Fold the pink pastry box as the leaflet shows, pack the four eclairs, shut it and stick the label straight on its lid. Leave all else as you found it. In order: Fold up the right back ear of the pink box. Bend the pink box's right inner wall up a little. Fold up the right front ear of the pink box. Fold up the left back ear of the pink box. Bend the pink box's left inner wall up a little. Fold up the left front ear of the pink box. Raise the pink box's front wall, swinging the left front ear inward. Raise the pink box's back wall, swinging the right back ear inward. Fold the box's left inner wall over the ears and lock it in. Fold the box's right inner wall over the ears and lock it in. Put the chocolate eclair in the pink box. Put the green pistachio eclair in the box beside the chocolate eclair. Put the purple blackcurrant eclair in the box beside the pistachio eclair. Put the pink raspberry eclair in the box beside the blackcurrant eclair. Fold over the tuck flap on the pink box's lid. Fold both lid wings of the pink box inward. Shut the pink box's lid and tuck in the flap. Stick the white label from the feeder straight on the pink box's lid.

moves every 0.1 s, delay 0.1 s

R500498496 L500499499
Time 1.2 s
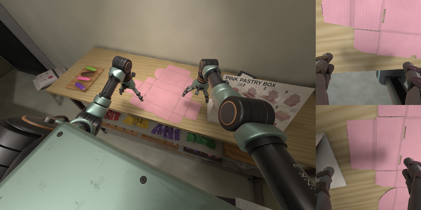C556 R557649366500600500409500541126t500425646i512574647m488574647e555570288 L456650370500600500591500459126t500575645i512426647m488426647e424616301

hold
hold
L501498498
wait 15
B501503500
B503511502
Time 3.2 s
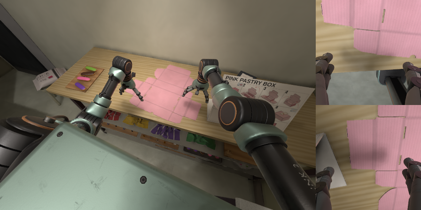C556 R557649366500600500409500541126t500425646i512574647m488574647e555570288 L456649370500600500591500459126t500575645i512426647m488426647e424616301

B505522504
R498499499 B507534506
B510544507
B512552508
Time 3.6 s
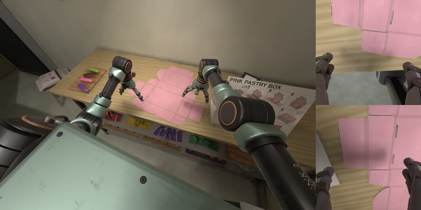C556 R557649366500600500409500541126t500425646i512574647m488574647e552570291 L455649370500600500591500459126t500575645i512426647m488426647e420616303

B514559509
B514564510
B515567511
B515566511
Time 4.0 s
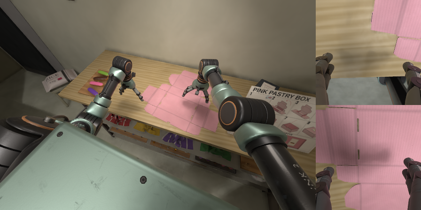C556 R557649366500600500409500541126t500425646i512574647m488574647e551570291 L456649370500600500591500459126t500575645i512426647m488426647e420616303

B515565511
B514564511
B513556510
B512551509
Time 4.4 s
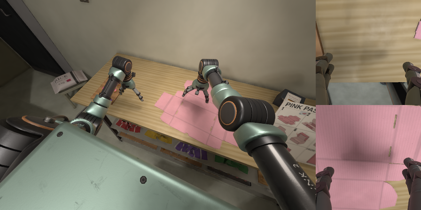C556 R557649365500600500409500541126t500425646i512574647m488574647e553570290 L456650369501600500591499459126t500575645i512426647m488426647e422616302

B510542507
L502498498 B507532505
B505521503
B502509502
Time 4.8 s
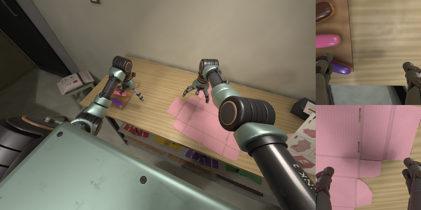C556 R558649365500600500409501541126t500425646i512574647m488574647e556570288 L457650369501600500591499459126t500575645i512426647m488426647e425616300

hold
hold
hold
hold
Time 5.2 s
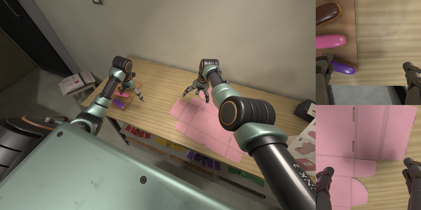C556 R558649366500600500409500541126t500425646i512574647m488574647e555570288 L456649370500600500591500459126t500575645i512426647m488426647e424616301

hold
hold
hold
hold
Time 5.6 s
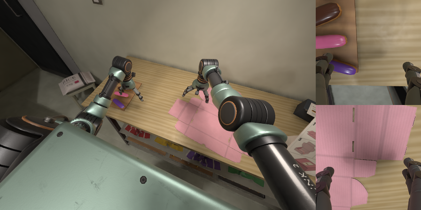C556 R557649366500600500409500541126t500425646i512574647m488574647e556570288 L456650370501600500591499459126t500575645i512426647m488426647e424616301

hold
hold
R503499492498502504500t500502500i500499500m500499500e505510496 L510498496499500497500t500498501i500502501m500502501
R506499487496505509500t500505502i500496501m500496501e510515496 L521498493498501494500t500494502i500504502m500504502
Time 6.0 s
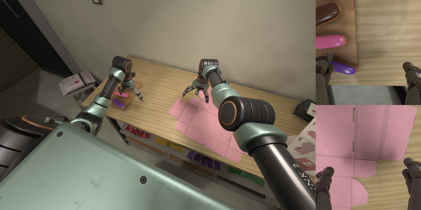C556 R557649366500600500409500541126t500425646i512574647m488574647e556572288 L456649370501600500591499459126t500575645i512426647m488426647e424616301

R509500484495506512500t500502501i500499501m500499501e515508497 L528497491498501492500t500498501i500502501m500502501
R509500485495505511500t500506502i500495502m500495502 L527497492498501493500t500494502i500505501m500505501
R507500487497505507500t500501500i500500499m500500499 L525498492497501493500t500498499i500503499m500503499
R506499486500505503500t500507502i500494502m500494502 L522499492497501493500
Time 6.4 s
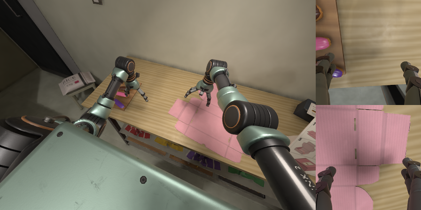C556 R560650361485599493413490549123t500430647i512570648m488570648e561574287 L467649367511599497590489458122t500570647i512431648m488431648e429618301

R504500483501505501500t500516504i500488503m500488503 L521498493498500494500t500496501i500502501m500502501
R506500482501505500500t500498498i500500499m500500499 L522497493498500494500t500501499i500499499m500499499
R508500482500506500500t500496498i500502499m500502499 L528497491497501493500t500497501i500503501m500503501
R511500480499508500500t500490496i500507497m500507497 L538498488495501490500t500500499i500502499m500502499
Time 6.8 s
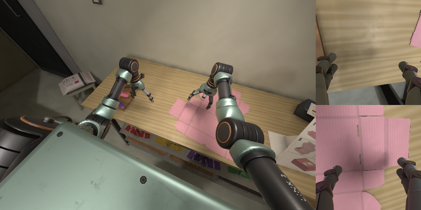C556 R562650356483598495417488555111t500437649i512564649m488564649e558593279 L477648364520598493588479458118t500568647i512432648m488432648e435619300

R513502475498510501500t500500498i500500498m500500498 L549498486493502489500t500495501i500502501m500502501
R514502473499511501500t500504499 L553497485492502489500t500501499i500498499m500498499
R514502473499511501500t500506499i500496499m500496499 L553496485492503489500t500498499i500502499m500502499
R513502472500511501500i500496500m500496500 L552497485492503489500i500502499m500502499
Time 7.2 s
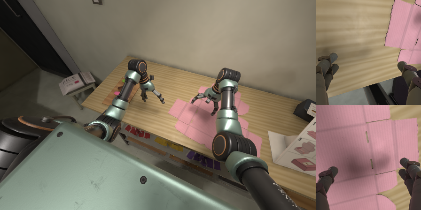C556 R567651346481598497426488567114t500435646i512566647m488566647e557604270 L497648358534592482582461459115t500566647i512434648m488434648e448620300

R513501473500511501500i500495500m500495500 L552497485492503489500t500497499i500503499m500503499
R512502473499511501500t500501500i500495500m500495500 L551498485493502489500t500497499i500504499m500504499
R513502474499511501500t500507500i500495500m500495500 L552498485493501488500i500504500m500504500
R513502473499511499500t500503500i500495500m500495500 L553498485493501487500t500498500i500505500m500505500
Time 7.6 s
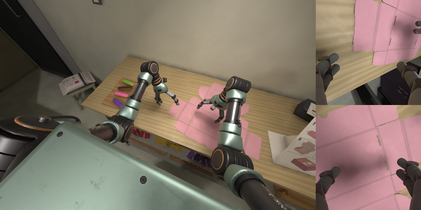C556 R573652335479598499438487578105t500438645i512560647m488560647e558613261 L519647352547583470573444461107t500562645i512439646m488439646e461619299

R513501474500511498500t500508500i500495500m500495500 L552497485494501487500t500492500i500505500m500505500
R512502473502512496500t500501500i500495500m500495500 L553497484494501487500t500497500i500505500m500505500
R512502473503512495500t500507500i500495500m500495500 L551498485494501487500t500492500i500505500m500505500
R512502473502512494500t500501500i500495500m500495500 L551498485494501487500t500499500i500505500m500505500
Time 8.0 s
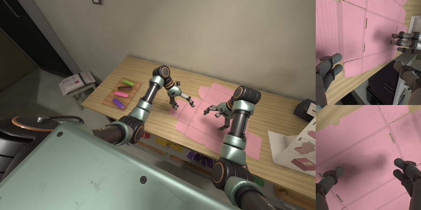C556 R578653324483598505452488587093t500444646i512554647m488554647e557620250 L541646346561570462561428466096t500557645i512444646m488444646e472616298

R511501476500511494500t500504500i500495500m500495500 L547498486494501487500t500499500i500505500m500505500
R509501481500508495500t500501500i500495500m500495500 L538498489493502488500t500499500i500505500m500505500
R507501485500506496500t500503500i500495500m500495500 L529499492492503489500t500497500i500504500m500504500
R506501486500506497500t500503500 L525499494493503490500t500496500i500503500m500503500
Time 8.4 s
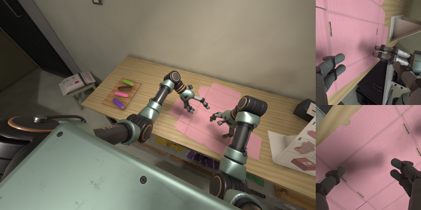C556 R583654316492599508464490593084t500447646i512549647m488549647e556624243 L560645341570554453546416472088t500555646i512450646m488450646e479611300

R506501485500507498500t500504500i500495499m500495499 L521499494494503492500t500496500
R509502480501509499500t500504500 L512499495497502495500t500498500
R512501476502510501500t500504500i500495496m500495496 Lt500495500i500505500m500505500
R513501473502511502500t500504500 Lt500499500i500501500m500501500
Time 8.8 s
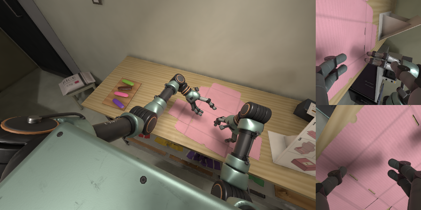C556 R586655308495599510474490596075t500452646i512543646m488543646e559627234 L567645339573543447537410477082t500551645i512452646m488452646e482607303

R513502473500511503500t500508494i500495493m500495493 Lt500499500
R513502474499511504500t500507497i500498500m500498500 Li500498500m500498500
R513502475498511504500t500508500i500493497m500493497 L499499500
R513502474497511503500t500501498i500496494m500496494
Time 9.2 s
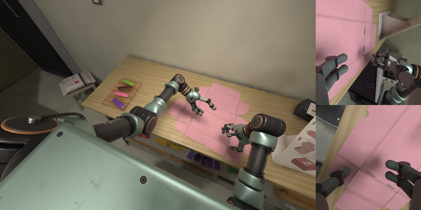C556 R592656298492599511491488599062t500460642i512539641m488539641e569628222 L567645339573543447537410477080t500549646i512453646m488453646e482607304

R512502474496511502500t500502493i500497493m500497493
R512501474496511502500i500499493m500499493
R510501478496517502500t500502494i500499495m500499495
R506500488496534503500t500502496
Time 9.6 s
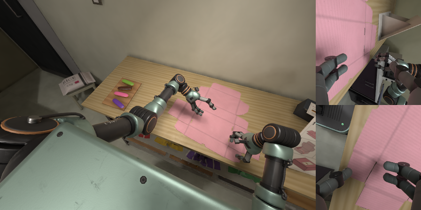C556 R597657287490599507507494600053t500463636i512533633m488533633e579627212 L567645339573543447537410477080t500549646i512452646m488452646e482607304

R501500496495549504500t500502496i500499498m500499498
R499499500494555504500t500502496
R498499500494556504500t500503499i500498499m500498499
R499499500494556503500t500503502i500496499m500496499
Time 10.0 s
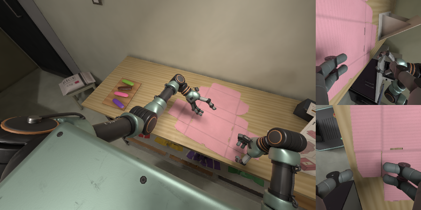C556 R598657286490599506569502572049t500466631i512532631m488532631e580626211 L567645339573543447537410477080t500549646i512452646m488452646e482607304

R499499499494556503500t500500499i500501500m500501500
R499499499494556504500t500500498i500501500m500501500
R499499500494556504500
R499499500494556503500
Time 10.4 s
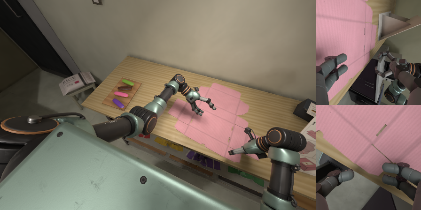C556 R598657285489599506599511499047t500467630i512531630m488531630e580626211 L567645339573543447537410477080t500549646i512452646m488452646e482607304

R499499500495548503500
R499499499498527502500
R499499499499509500500
hold
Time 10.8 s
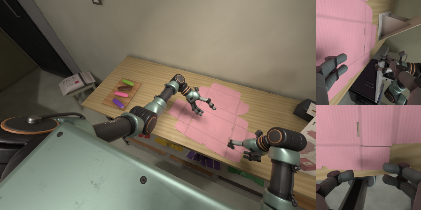C556 R598657286489599506584513447047t500467630i512531630m488531630e580626211 L567645339573543447537410477080t500549646i512452646m488452646e482607304

hold
hold
hold
R499498499 L498498499
hold
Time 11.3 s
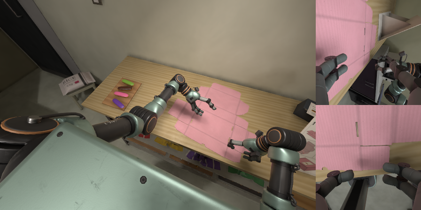C556 R598657286490599506584512447047t500467630i512531630m488531630e580626211 L567645339573543447537410477080t500549646i512452646m488452646e482607304

R499498499 L498498498
hold
hold
L499517500502498502500
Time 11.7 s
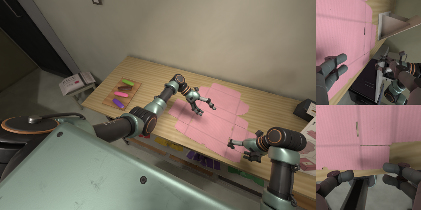C556 R598657285490599506584512447047t500467630i512531630m488531630e580626211 L567645339573543447537410477080t500549646i512452646m488452646e481607303

L498534501504496504500
L498538501504496504500
L498529501504498502500
L499521500
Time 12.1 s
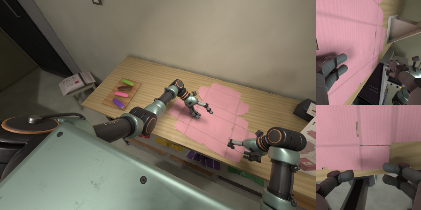C556 R598657286490599506584512447047t500467630i512531630m488531630e580626211 L567659340573549453542413474080t500549646i512452646m488452646e481607304

L499513500
L499508499
Li500496500m500496500
Li500493500m500493500
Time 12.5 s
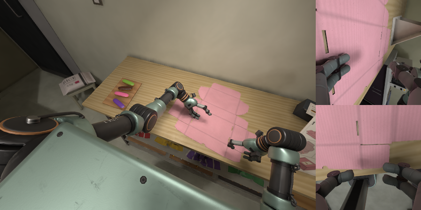C556 R598657286490599506584512447047t500467630i512531630m488531630e581626212 L567661341573551454543414473074t500549646i512458647m488458647e483605306

L500505498499500499500i500491500m500491500
L499505498i500490500m500490500
R499504501 L491504501i500489499m500489499
R498508503 L483504504i500488499m500488499
